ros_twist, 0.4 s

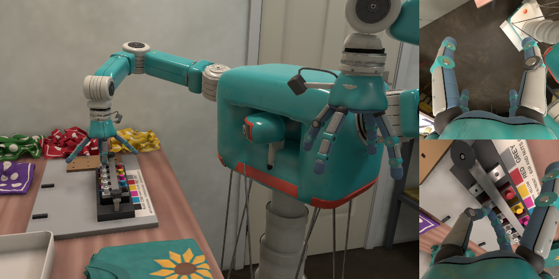R 402 -374 96, 0 -1 -100, 24 97 -1, 0, tips 0 -6 124, 96 0 109, 0 5 124, -96 0 109. L 316 333 302, 1 1 -100, 0 -100 -1, 126, tips 0 73 123, 73 0 123, 0 -73 123, -73 0 123. Base. Camera 817 598 488, -62 -73 -30, -77 64 3

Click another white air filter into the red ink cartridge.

right_twist: {linear: {x: -0.003, y: -0.005, z: -0.026}, angular: {x: 0.00, y: 0.02, z: 0.00}}
right_gripper: {position: 0.000}
right_thumb: {thumb_x: 0.000, thumb_y: 0.047, thumb_z: -0.036}
right_index: {index_x: -0.013, index_y: 0.000, index_z: 0.011}
right_middle: {middle_x: 0.000, middle_y: -0.067, middle_z: -0.060}
right_ring: {ring_x: 0.016, ring_y: 0.000, ring_z: 0.013}
left_twist: {linear: {x: 0.000, y: 0.000, z: 0.000}, angular: {x: 0.00, y: 0.00, z: 0.00}}
left_gripper: {position: 0.126}
left_thumb: {thumb_x: 0.000, thumb_y: 0.000, thumb_z: 0.000}
left_index: {index_x: 0.000, index_y: 0.000, index_z: 0.000}
left_middle: {middle_x: 0.000, middle_y: 0.000, middle_z: 0.000}
left_ring: {ring_x: 0.000, ring_y: 0.000, ring_z: 0.000}
cmd_vel: {linear: {x: 0.000, y: 0.000}, angular: {z: 0.000}}
